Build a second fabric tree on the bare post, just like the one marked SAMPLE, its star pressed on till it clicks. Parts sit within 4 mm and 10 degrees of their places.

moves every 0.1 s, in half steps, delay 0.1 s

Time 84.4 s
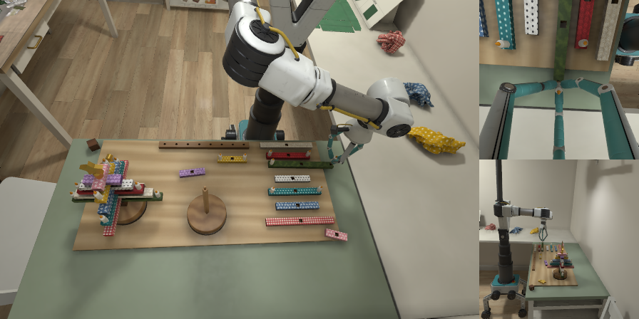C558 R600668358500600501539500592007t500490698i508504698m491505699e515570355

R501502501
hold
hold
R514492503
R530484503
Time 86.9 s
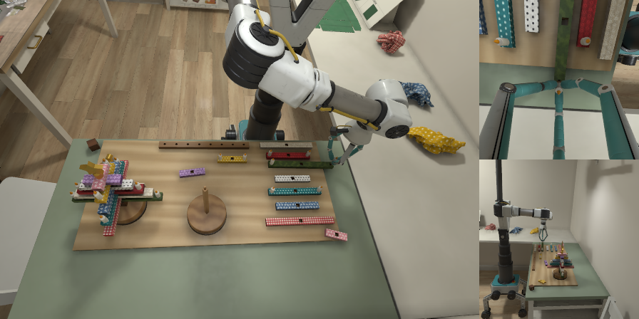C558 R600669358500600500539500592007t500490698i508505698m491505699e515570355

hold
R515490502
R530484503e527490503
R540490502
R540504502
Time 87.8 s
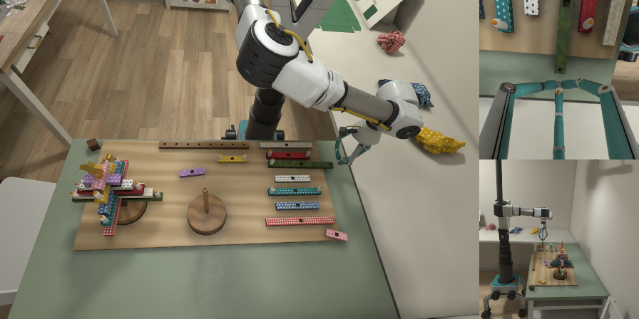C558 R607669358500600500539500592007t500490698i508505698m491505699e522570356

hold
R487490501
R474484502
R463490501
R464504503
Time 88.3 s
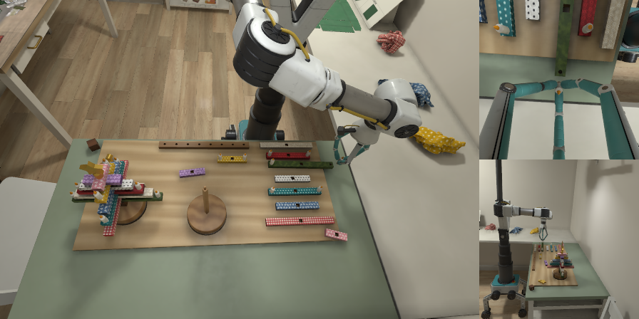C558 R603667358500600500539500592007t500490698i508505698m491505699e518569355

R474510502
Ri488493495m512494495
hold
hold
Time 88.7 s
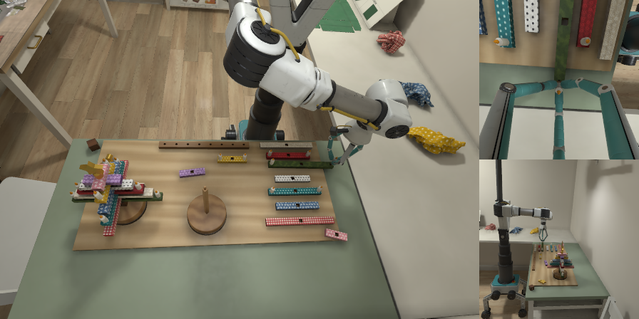C558 R600669358500600500539500592007t500490698i508504698m491505699e515570355

hold
R501500501
R501504501
R501508501
R501510501
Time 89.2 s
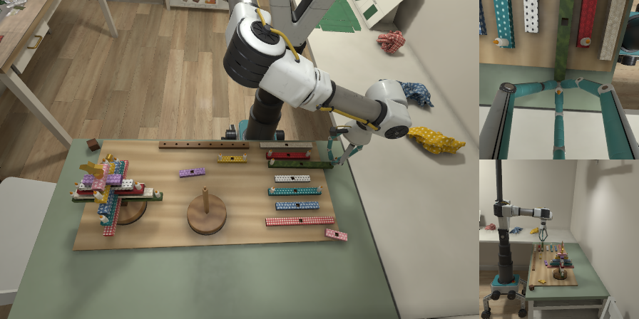C558 R600669358500600500539500592007t500490698i508504698m491505699e515570355

R503512503
R503512503
R501512501
R501512501
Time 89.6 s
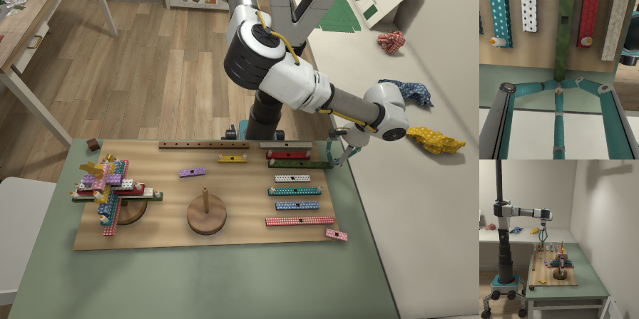C558 R600672358500600500539500592007t500490698i508504698m491505699e516571355

R501510501
hold
R501502501
Ri487495495
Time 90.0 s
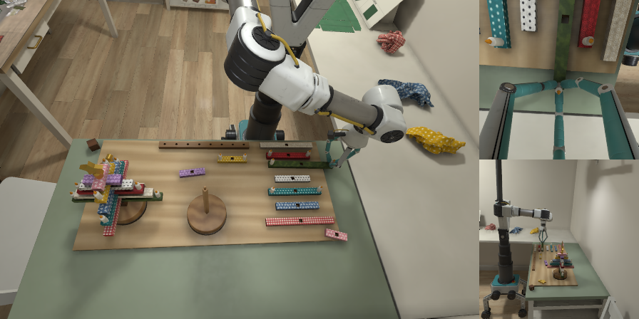C558 R600673358500600500539500592007t500490698i508504698m491505699e516572355

hold
hold
Rt500503499i494497498m506497498
Rt500499500i500499500m501500500
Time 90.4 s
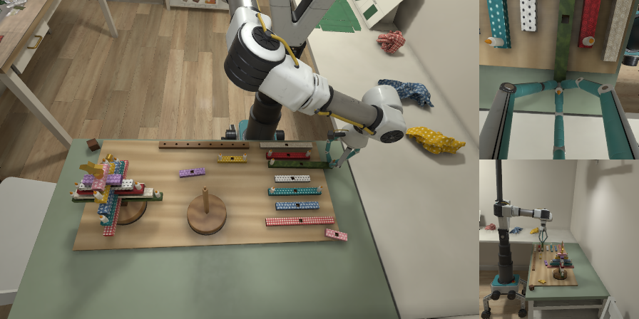C558 R600673358500600500539500592008t500489698i508505699m491505699e516572355

Ri501500500m499500500
Rt500499500i501501500m499501500
Rt500498500i501501500m498501500
Rt500497500i502501500m498501500
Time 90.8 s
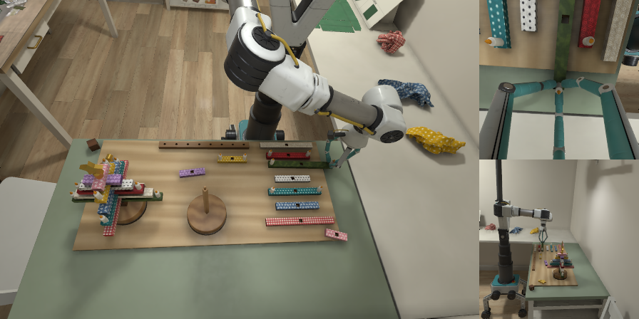C558 R600673358500600500539500592012t500488699i510505699m489506699e516572355

Rt500491500i508505500m493504500
Rt500487500i512507500m489506500
Ri510506500m491506500
Rt500495501
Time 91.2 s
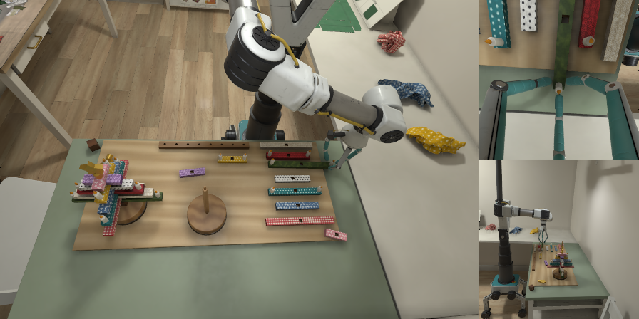C558 R600673358500600500539500592038t500474699i522512699m478512699e516572355

hold
Rm499500500
hold
R501496501
R501486501
R501468501
R501452501
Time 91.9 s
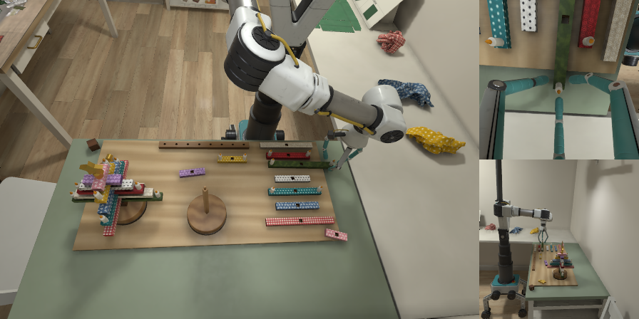C558 R600672358500600500539500592041t500473700i523513699m477513699e515571355

R503444503
R503452503
hold
R501486501
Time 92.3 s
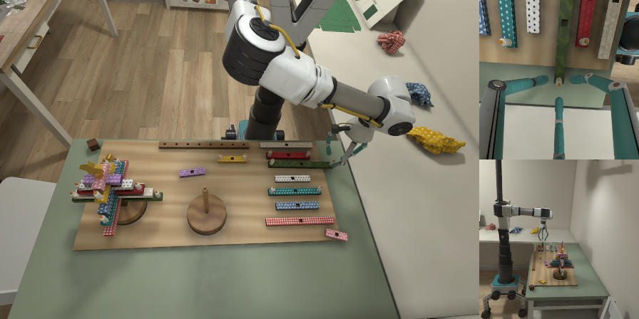C558 R600664358500600500539500592041t500473700i523513699m477513699e514567355

hold
hold
hold
R503496503
Re499502499
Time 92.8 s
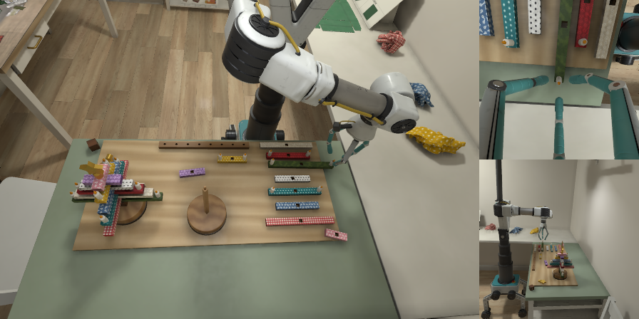C558 R600663358500600500539500592041t500473700i523513699m477513699e514567355

Re497506497
Re496514496
R501496501e495518494
Re493522493
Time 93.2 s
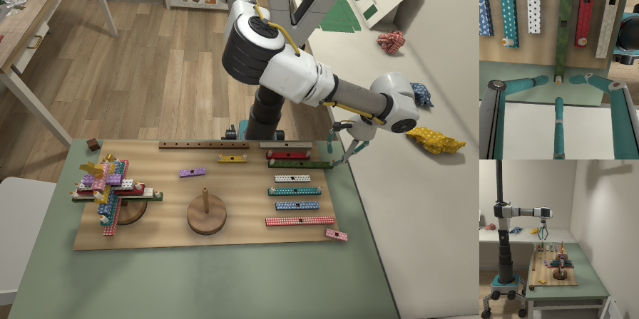C558 R600663358500600500539500592041t500473700i523513699m477513699e514568354

Re493524493
R501500501e495524491
Re497518494
hold
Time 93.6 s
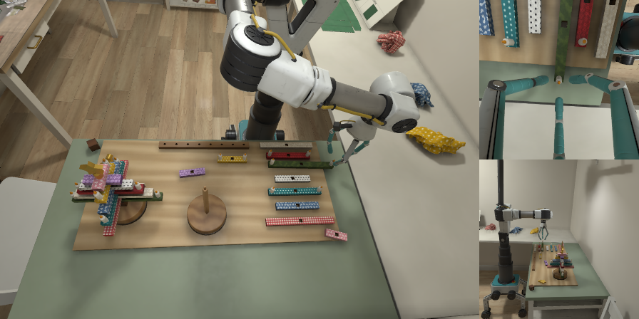C558 R600663358500600500539500592041t500473700i523513699m477513699e513572353

hold
hold
hold
hold
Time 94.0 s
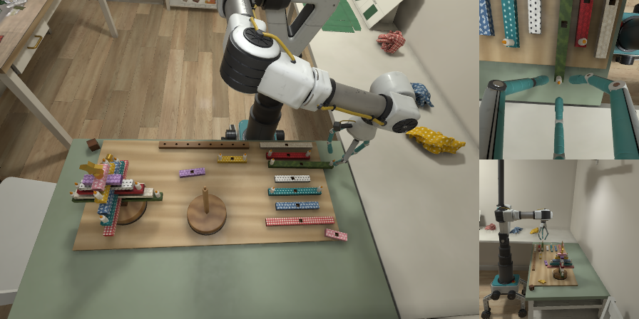C558 R600663358500600500539500592041t500473700i523513699m477513699e513572353

R484490504499502501500
R464480506498502504500
R429474508494506508500
R400476510492508512500
R372482511489512515500
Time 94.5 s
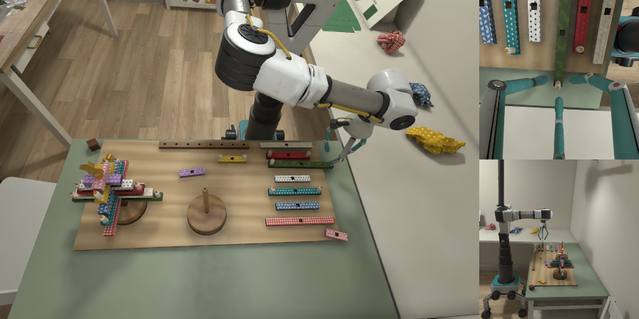C558 R593661358498600498541502591041t500473700i523513699m477513699e506568353

R352486513489512518500
R342490514488514519500
R339492514488514519500
R339494514488514519500
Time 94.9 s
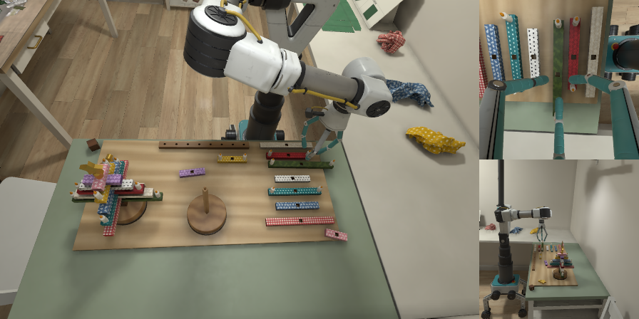C558 R568659359488599492547512588041t500473700i523513699m477513699e489562355

R339496514488514519500e394472535
R339498517486514521500e396474538
R341500516485514519500e395476545
R341498516485514519500e390482552
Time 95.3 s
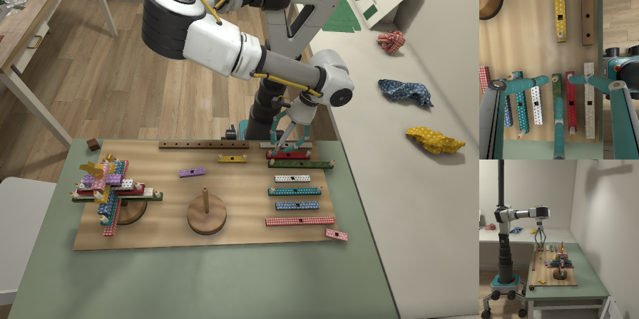C558 R541658361478597486552524582041t500473700i523513699m477513699e472558361

R341502516485514519500e390488557
R338502516485514519500e385494567
R339502514484514518500e383502577
R339502517484514518500e380504588
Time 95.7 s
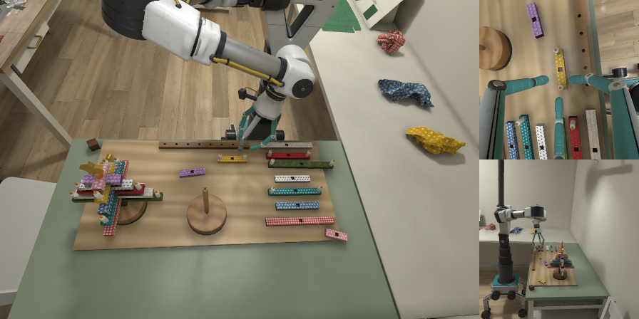C558 R514658362468592480555536576041t500473700i523513699m477513699e453557372

R339504517484512518500e384512598
R339506514482512519500e383518610
R341506516481512518500
R341506516482512516500e376562655
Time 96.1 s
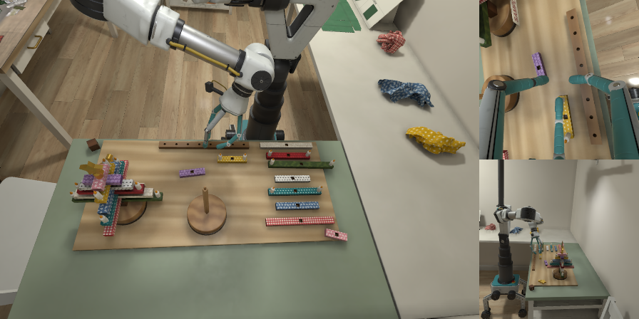C558 R486659364458587474556548568041t500473700i523513699m477513699e434559389

R341506516482512516500e376588681
R341508516482512516500e389606707
R338510516481512518500
R338510516478512517500e438602728
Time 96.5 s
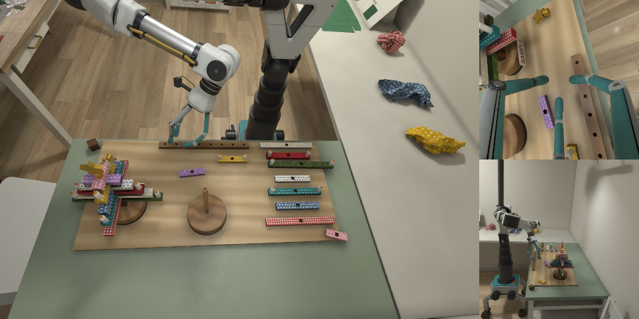C558 R459660365450581468556558559041t500473700i523513699m477513699e415574420

R336508517478512517500e466580724
R336508517478512517500e489564713
R334510517479510519500e507550697
R334510514478510517500e519540678
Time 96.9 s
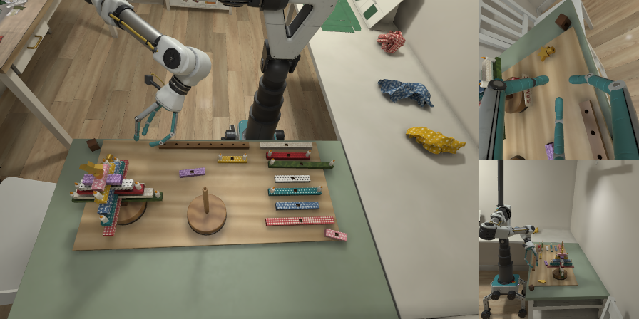C558 R432662367441572463555569548041t500473700i523513699m477513699e411586454

R337512514479508516500e527526648
R348514512480508513500e527518622
R364516511481506512500e526510590
R392518509484506509500e519508559
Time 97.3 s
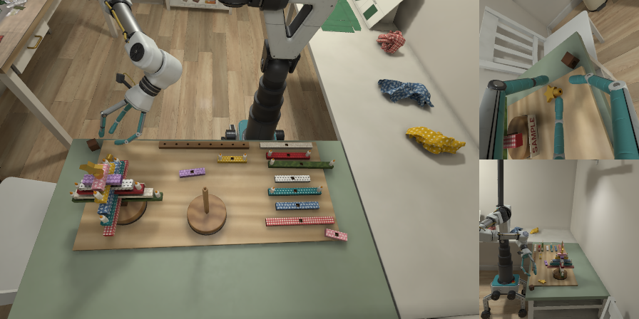C558 R405664368434563459551578537041t500473700i523513699m477513699e414590475

R423516508488504508500e511504536
R456510505
hold
hold
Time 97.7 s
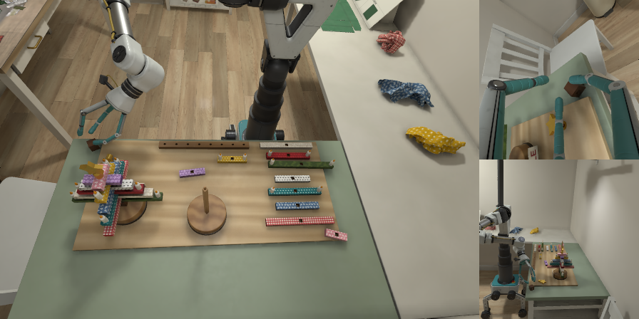C558 R392667369431558457549581531041t500473700i523513699m477513699e416590479

R500498500
hold
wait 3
R504496499
hold
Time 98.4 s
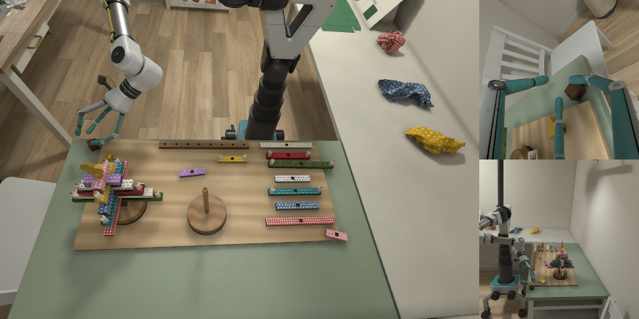C558 R392667369431558457549582531041t500473700i523513699m477513699e416590479

hold
hold
hold
Re496488498
Re491470484
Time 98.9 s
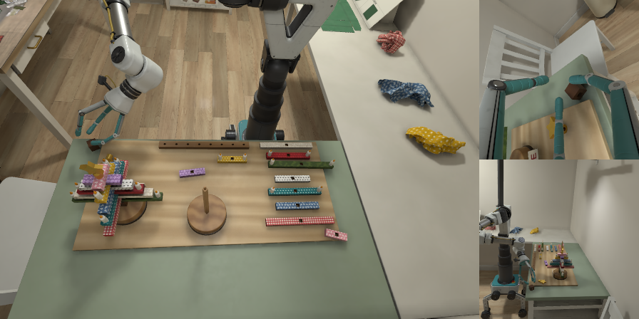C558 R392667369431558457549582531041t500473700i523513699m477513699e416590479

Re488454473
hold
Re490444466
Re489446464
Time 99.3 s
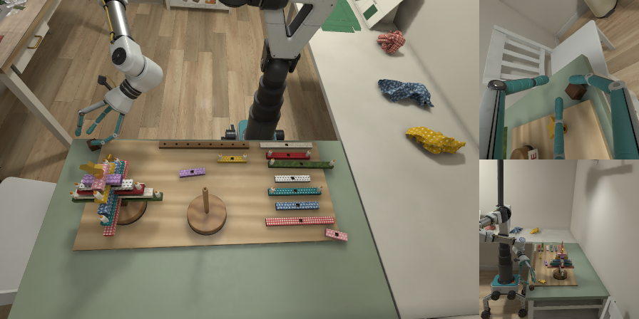C558 R392667369431558457549582531041t500473700i523513699m477513699e414583475

Re489442458
Re492450464
Re493454466
Re496462466
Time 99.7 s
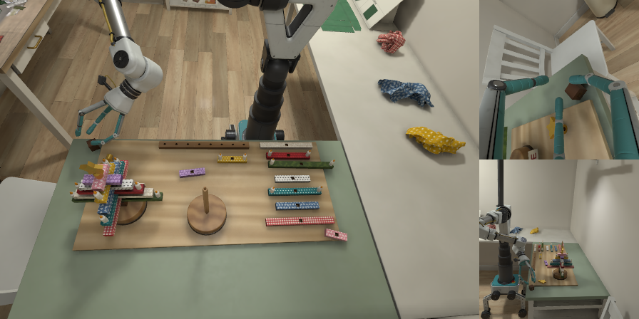C558 R392666369431558457549582531041t500473700i523513699m477513699e412574469

Re496460469
Re497464467
Re499466469
Re499466469
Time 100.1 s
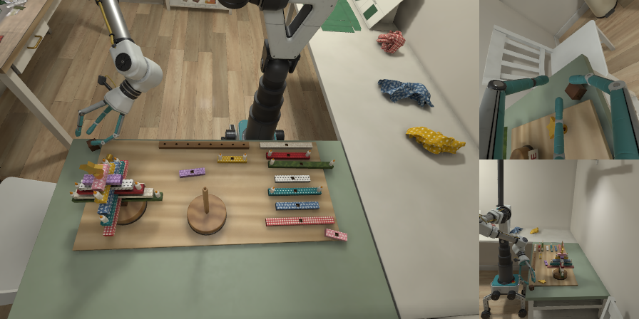C558 R392666369431558457549582531041t500473700i523513699m477513699e412568464

Re500468467
Re500468470
Re501472469
Re501472472
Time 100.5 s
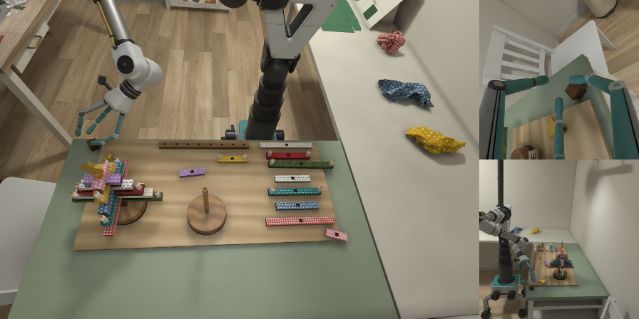C558 R392666369431558457549582531041t500473700i523513699m477513699e412563459

Re503472468
Re503472468
Re504472466
Re506472462
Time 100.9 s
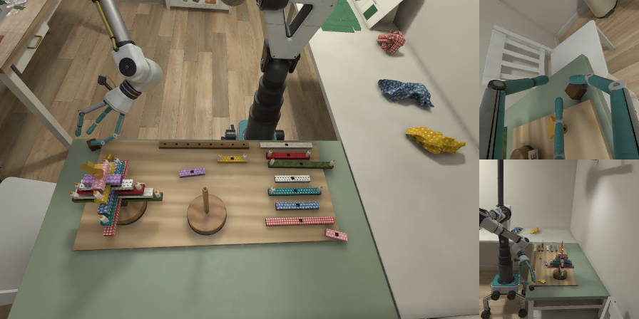C558 R392666369430558457549582531041t500473700i523513699m477513699e413558454

Re506472465
Re507472461
Re507472464
Re509472459
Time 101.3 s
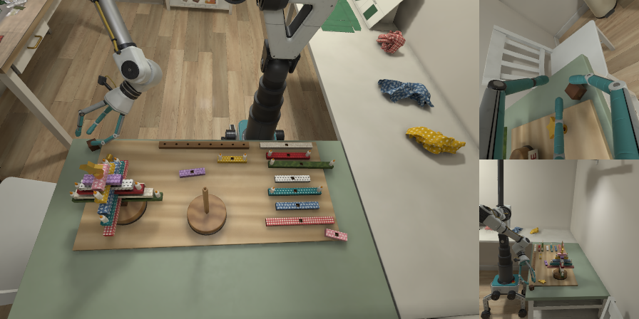C558 R392666369430558457549582531041t500473700i523513699m477513699e413555449

Re510472458
Re512472454
Re513470452
Re515470451
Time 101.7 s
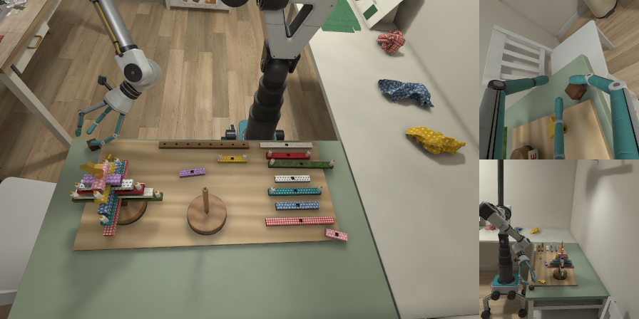C558 R392666369430557457549582531041t500473700i523513699m477513699e415548441

Re516470447
Re520470441
Re523470439
Re525472436
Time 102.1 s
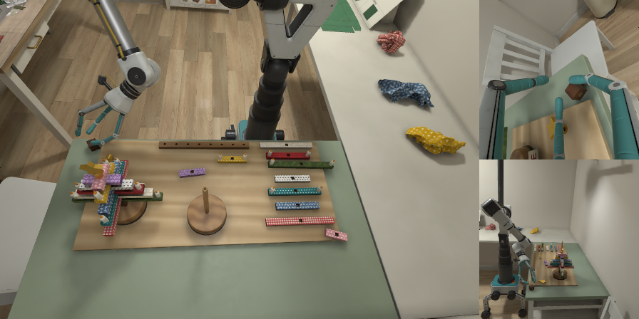C558 R392666369430557457548582531041t500473700i523513699m477513699e419543432

Re530472429
Re533472426
Re536474424
R503504503e533488429
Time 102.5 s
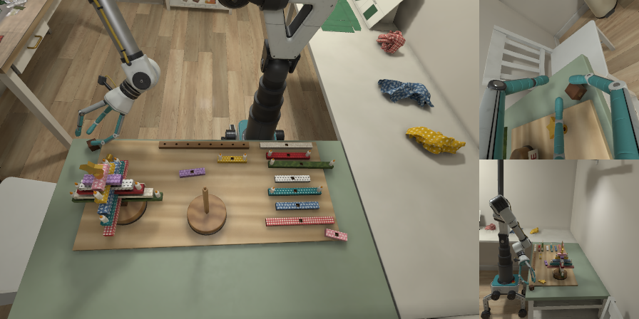C558 R392666369430557457548582531041t500473700i523513699m477513699e424538420

R503522503
R501538501
R499538501e508536447
R497532503e556520375
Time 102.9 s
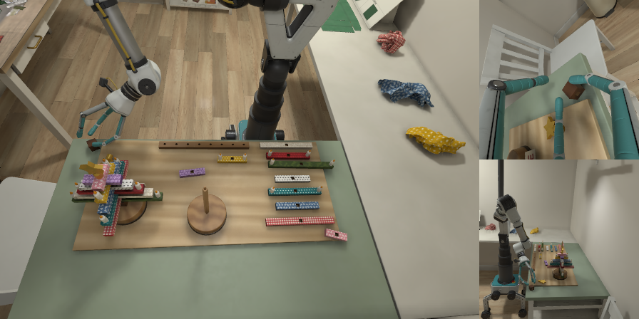C558 R392670369430558457549582531041t500473700i523513699m477513699e425541414

R503524500e595512329
R510518496e581516366
Re546516428
hold
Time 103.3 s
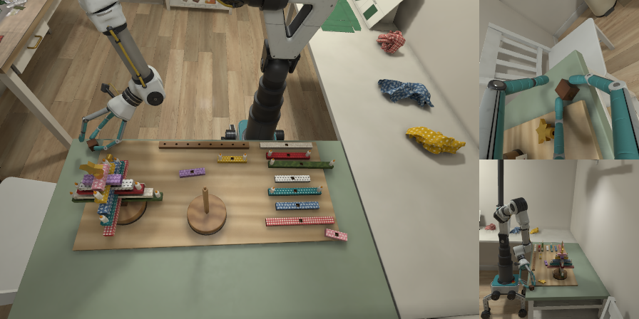C558 R392675368430557457548582531041t500473700i523513699m477513699e438543392

R501498504
hold
hold
hold
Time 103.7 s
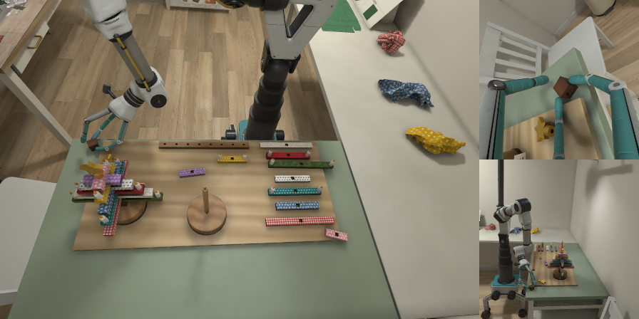C558 R392675368430558457549582531041t500473700i523513699m477513699e438543391

Rt500504500i497499501m503499501
Rt500505500i493496501m508496501
Rt500505500i496498500m504498500
Rt500505500i495497500m505497500
Rt500502500i496498499m504498499
